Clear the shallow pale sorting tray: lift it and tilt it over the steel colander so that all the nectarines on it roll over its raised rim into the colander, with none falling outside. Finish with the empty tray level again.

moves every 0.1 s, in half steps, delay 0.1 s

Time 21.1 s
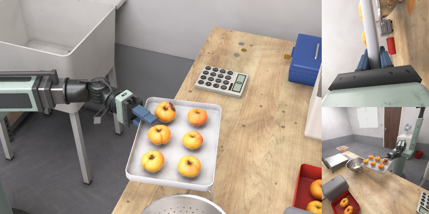C541 R495711464571502429501600503029e429713508

R497490437502522499500
R497494449502520499500
R501496461502516499500
R502496474502512499500
R501496483501510497500
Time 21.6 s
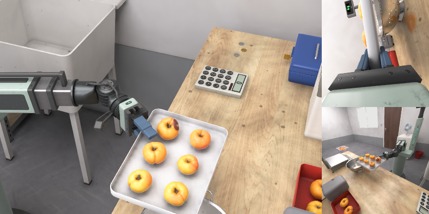C541 R495711449556508418499600509029e437709500

R499496491
R501496497496502498500
hold
R500496500494500499500
hold
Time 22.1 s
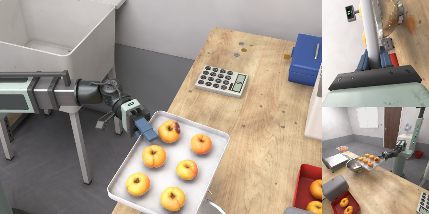C541 R495710448553509416499600510029e440708499

hold
hold
hold
hold
hold
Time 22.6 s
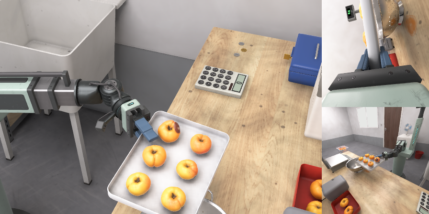C541 R495710448553508416499600509029e439708499

R500488500500500500500
R502482499503500501500
R501480497506500498500
R499480496506500498500
R499478496507500500500
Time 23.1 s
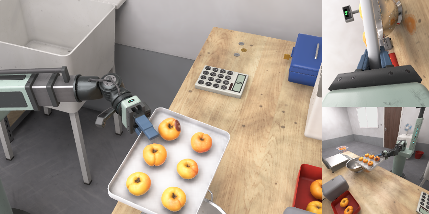C541 R495708447553515417497599516029e440704499

R501478494506500501500
R501480494504500499500
R501480494503500498500
R501482494505500497500
R501482494506502498500
